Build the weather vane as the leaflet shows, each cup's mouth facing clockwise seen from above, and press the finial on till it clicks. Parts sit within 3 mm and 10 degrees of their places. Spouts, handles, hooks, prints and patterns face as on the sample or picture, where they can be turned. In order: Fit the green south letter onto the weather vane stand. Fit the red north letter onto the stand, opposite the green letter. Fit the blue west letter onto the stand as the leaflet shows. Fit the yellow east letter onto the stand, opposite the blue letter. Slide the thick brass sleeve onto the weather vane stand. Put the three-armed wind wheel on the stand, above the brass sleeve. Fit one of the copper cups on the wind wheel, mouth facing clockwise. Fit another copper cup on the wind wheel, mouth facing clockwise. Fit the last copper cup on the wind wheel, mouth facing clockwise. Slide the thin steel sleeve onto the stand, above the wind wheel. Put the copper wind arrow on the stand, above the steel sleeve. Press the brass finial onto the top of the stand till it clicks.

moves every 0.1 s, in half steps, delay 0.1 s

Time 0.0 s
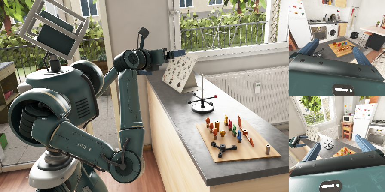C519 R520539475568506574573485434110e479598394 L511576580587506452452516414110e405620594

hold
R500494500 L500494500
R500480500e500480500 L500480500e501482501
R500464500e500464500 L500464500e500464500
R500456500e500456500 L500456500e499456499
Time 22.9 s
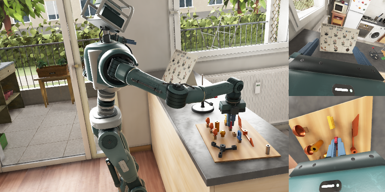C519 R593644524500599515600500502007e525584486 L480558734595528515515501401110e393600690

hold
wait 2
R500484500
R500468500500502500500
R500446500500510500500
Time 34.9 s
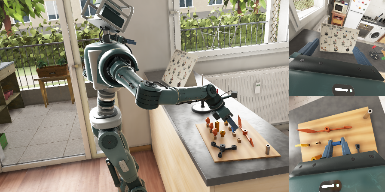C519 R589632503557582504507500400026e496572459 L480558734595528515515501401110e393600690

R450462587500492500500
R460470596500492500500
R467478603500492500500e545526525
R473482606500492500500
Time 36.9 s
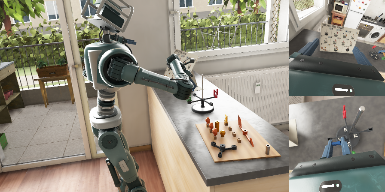C519 R566617612555582518532500405026e537591529 L480558734595528515515501401110e393600690

R512532522503496500500
R512532505
R507522498
R500512500
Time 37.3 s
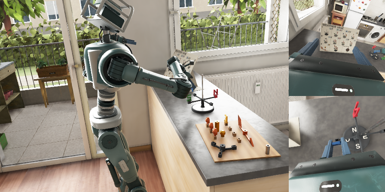C519 R567623619554581520534501406026e537593534 L480558734595528515515501401110e393600690

R500504500
hold
hold
hold
R509500505
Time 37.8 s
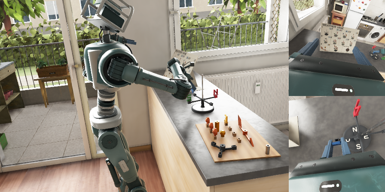C519 R567625619554581520534501406026e536593534 L480558734595528515515501401110e393600690

R516500509
R517502511
R513502507
R507506504
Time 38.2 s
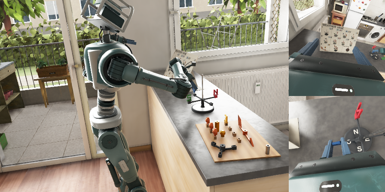C519 R570625621554582520534501406026e536593536 L480558734595528515515501401110e393600690

R501508501
R500512500
R500512500
R500514500
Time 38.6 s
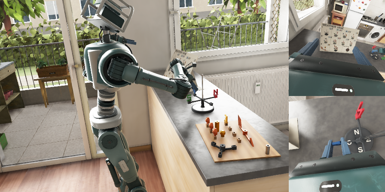C519 R571627621554581520534501406026e536593536 L480558734595528515515501401110e393600690

R500514500
R500514500
R501512499
hold
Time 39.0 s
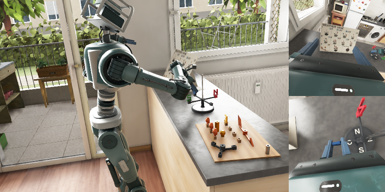C519 R570630621554581520534501406026e536595536 L480558734595528515515501401110e393600690

R500502500
hold
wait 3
R500500500499500501515
hold
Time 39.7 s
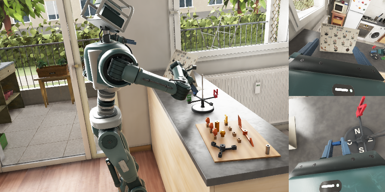C519 R571630621554581520534501406026e535595536 L480558734595528515515501401110e393600690

hold
hold
hold
hold
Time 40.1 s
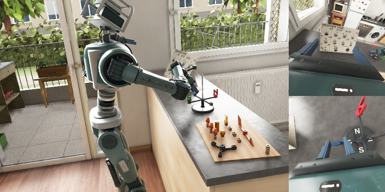C519 R571630621554582520534500406041e535595536 L480558734595528515515501401110e393600690

R491486497
R484470494
R478450491
R477440484497502503500
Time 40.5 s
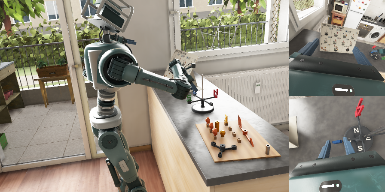C519 R568626620554582520534500406041e536594535 L480558734595528515515501401110e393600690

R484452452495506512500e513472474
R494474418494510519500e516462441
R502494398495512520500e510468422
R504502392495512520500e497488415
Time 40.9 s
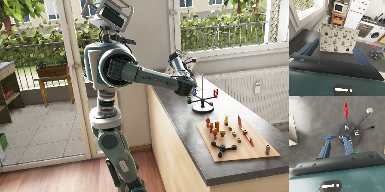C519 R566618611549586516531500405041e539588529 L480558734595528515515500401110e393600690

R504508392495512520500
R504510392495510520500
R510512395494510519500
R516510400495510520500
